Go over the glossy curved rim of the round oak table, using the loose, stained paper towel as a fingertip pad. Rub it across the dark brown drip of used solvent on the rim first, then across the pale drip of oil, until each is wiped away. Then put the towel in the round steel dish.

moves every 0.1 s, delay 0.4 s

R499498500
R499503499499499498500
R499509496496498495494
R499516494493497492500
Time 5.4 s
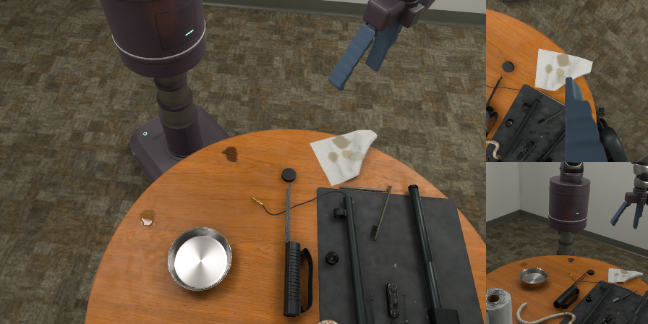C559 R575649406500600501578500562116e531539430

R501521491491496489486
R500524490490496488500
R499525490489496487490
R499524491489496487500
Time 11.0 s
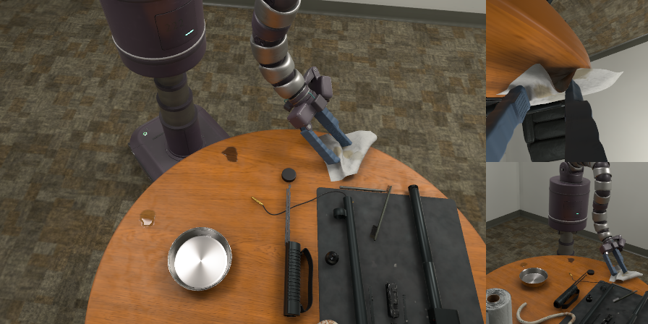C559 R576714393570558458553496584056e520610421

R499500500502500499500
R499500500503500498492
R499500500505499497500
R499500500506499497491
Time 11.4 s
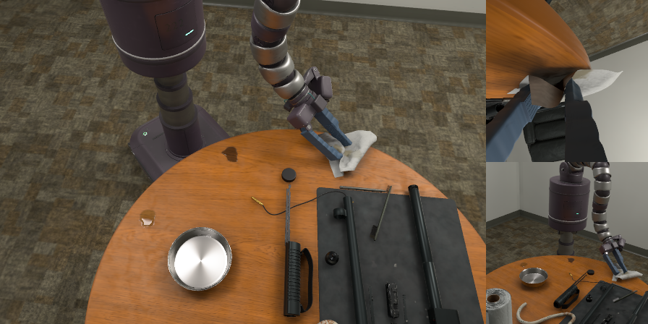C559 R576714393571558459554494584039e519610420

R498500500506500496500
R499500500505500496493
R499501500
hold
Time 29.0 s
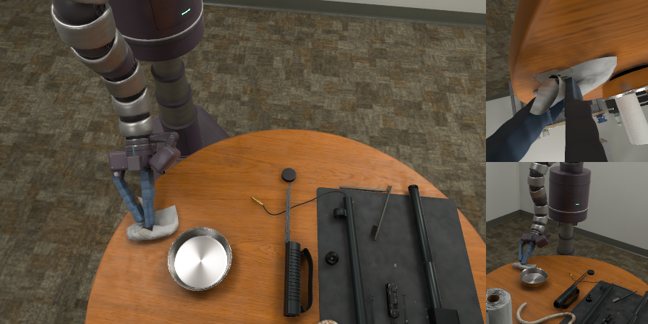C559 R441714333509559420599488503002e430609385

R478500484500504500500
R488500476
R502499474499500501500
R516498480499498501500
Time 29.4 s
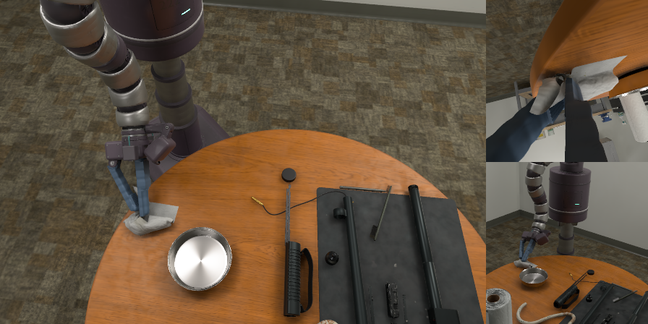C559 R435714339507559420599487499002e424611388

R525498493500496501500
R525499507500496500500
R518499519500496500500
R507499525
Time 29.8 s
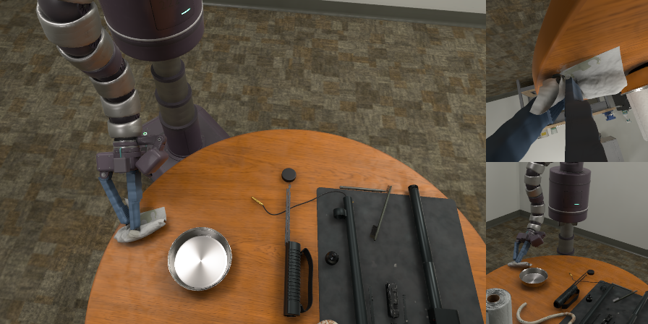C559 R433714329506559419599487498002e423609385

R496500526501500499500
R487500519501502499500
R480500507500504500500
R479500494500504500500
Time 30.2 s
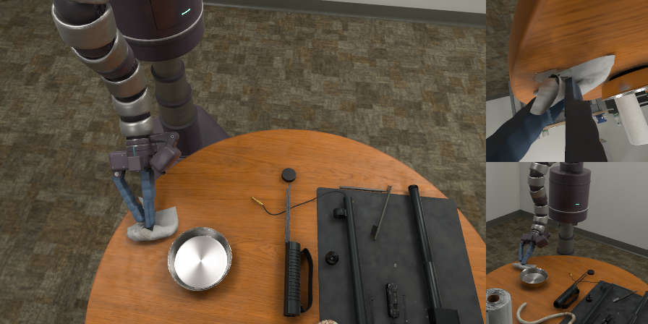C559 R441714333509559420599488503002e430609385

R481500482500504500500
R488500476499503501500
R498499476499501501500
R506498485499499501500
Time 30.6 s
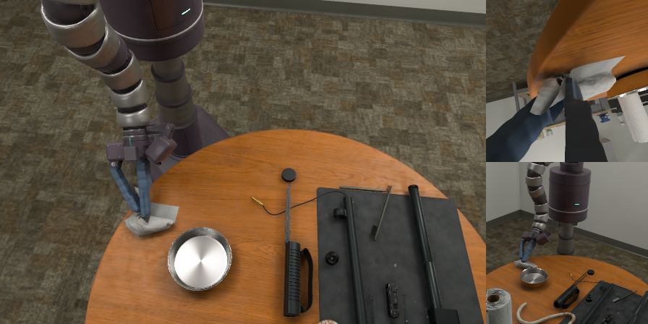C559 R436714338508559420599487500002e425610388

R513498497500498500500
R515499511500498500500
R514499521500497500500
R510500524501497500500
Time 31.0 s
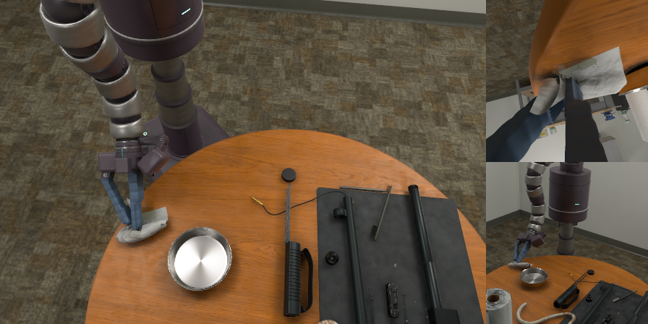C559 R433714329506559419599487498002e425609385

R503500522
R495500514501501500500
R488501504500503500500
R484500492500503500500
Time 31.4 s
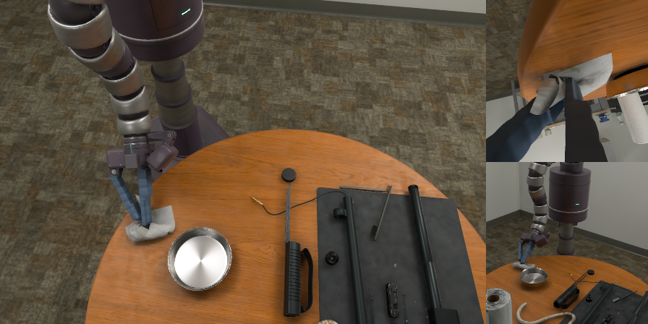C559 R439714335508559420599488502002e428610386

R481500482500503500500
R486500477499503500500
R494499478
R505498485499500501500
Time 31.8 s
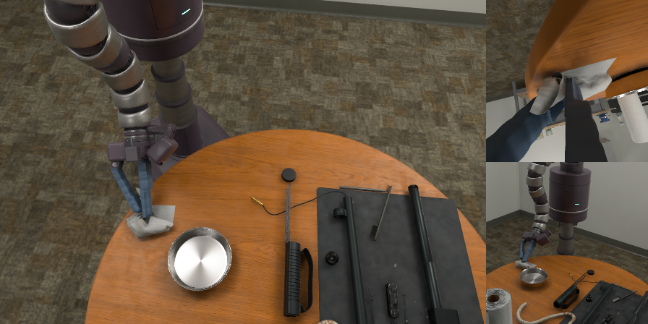C559 R437714338508559420599488500002e426610388

R515498496500497501500
R519499509500496500500
R518499519500497500500
R510499524501498500500
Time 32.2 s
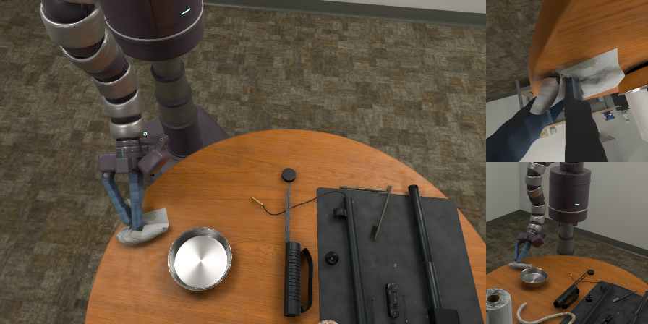C559 R434714329506559419599487498002e425610385

R499500523
R488500517500502499500
R478500509500504499500
R478500502501504500500
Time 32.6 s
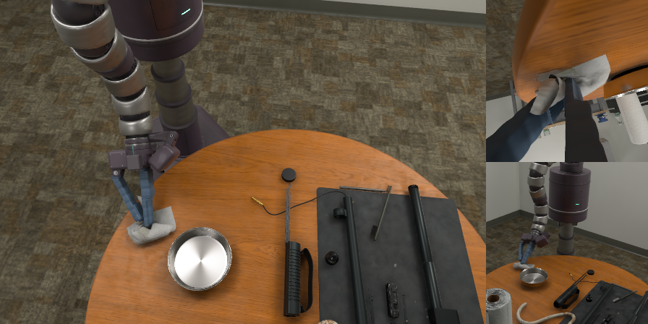C559 R441714334509559420599488502002e430610385

R486500500
hold
hold
hold
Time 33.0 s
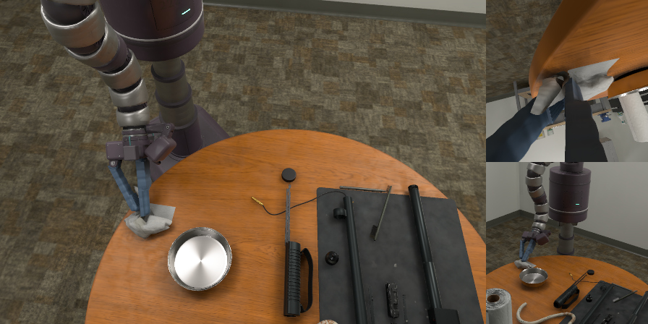C559 R436714339507559420599487499002e424611388

hold
R495500497500501500500
R489500486499502500500
R489499477
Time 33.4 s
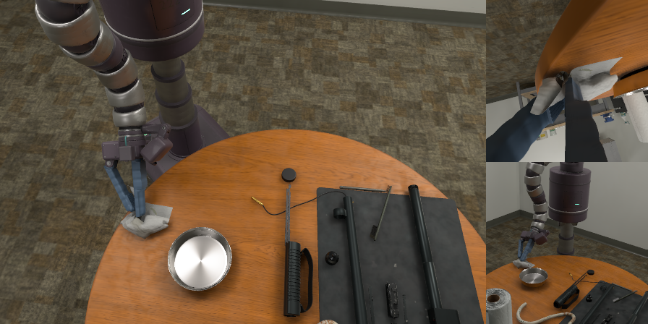C559 R434714339506560420599487498002e422610388

R499499474499501501500
R512499478499499501500
R523498490499497501500
R527499503500495500500
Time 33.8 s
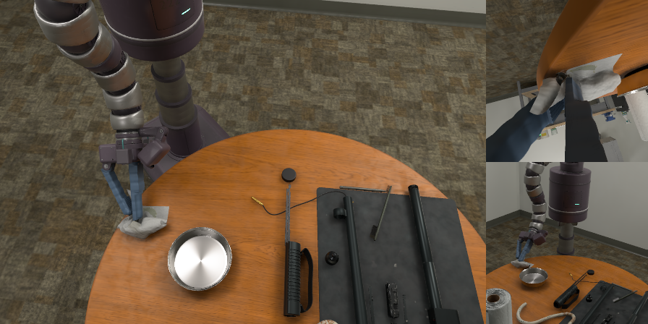C559 R432714335506559420599487497002e422610388

R521499516501496500500
R510499524
R497499526
R486500521500502499500
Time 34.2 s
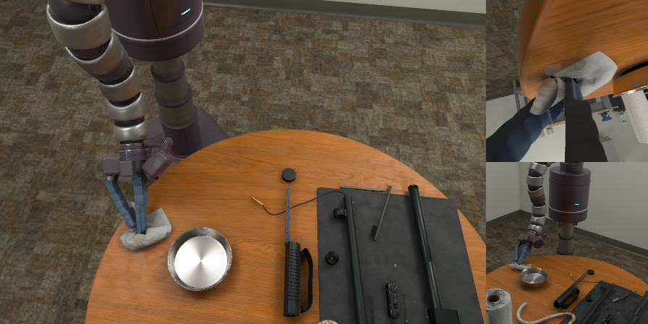C559 R438714329508559419599488501002e428609384

R478500511500504499500
R475500499500505500500
R479500485500504500500
R486500476
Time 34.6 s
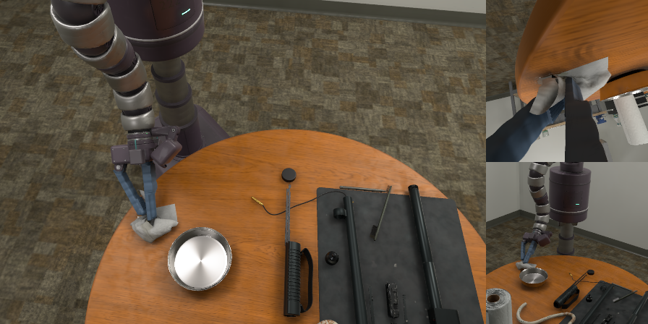C559 R440714338509560420599488502002e429610387

R497500474499501501500
R507499480499499501500
R515499494500498501500
R518499507500497500500
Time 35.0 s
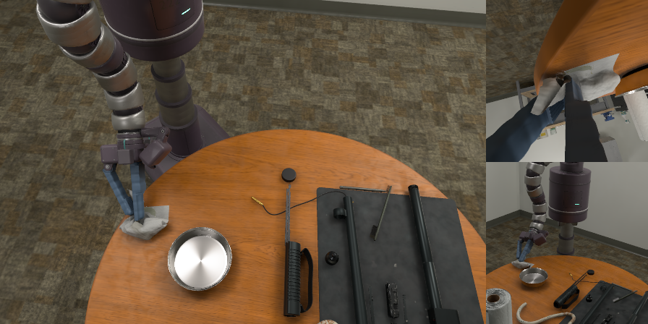C559 R433714335506559420599487498002e423610388

R516499519500497500500
R510499524501498500500
R503500523
R496500516
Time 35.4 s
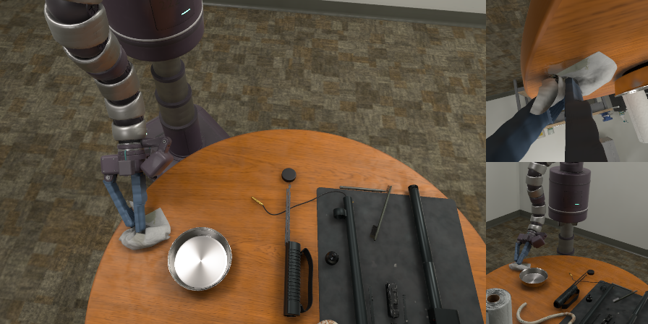C559 R436714329507559420599488500002e427609384

R489500506500502499500
R484500495500503499500
R482500483500503500500
R485500477500503501500
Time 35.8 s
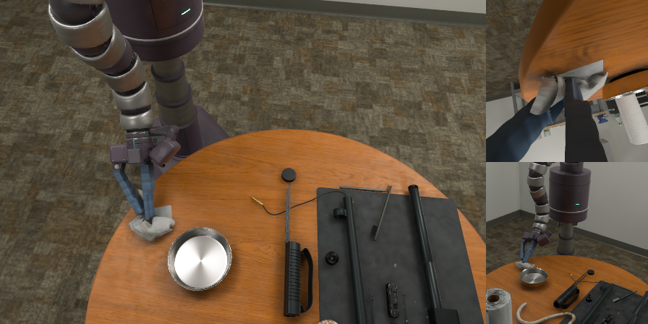C559 R440714338509560420599488502002e428610387

R492500477499502501500
R501499484
R510499496500499501500
R515499507500497500500
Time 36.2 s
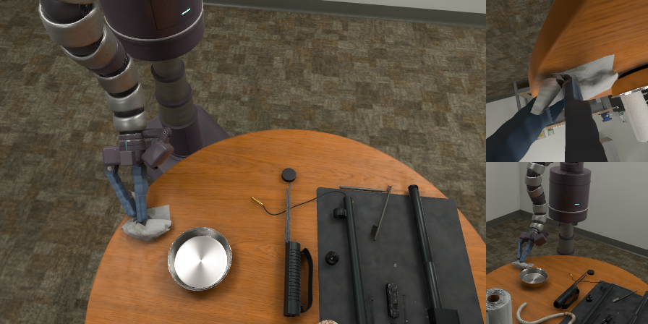C559 R434714334507559420599487499002e424610387

R516499518500497500500
R512499524501497500500
R504500524
R494500517500501499500
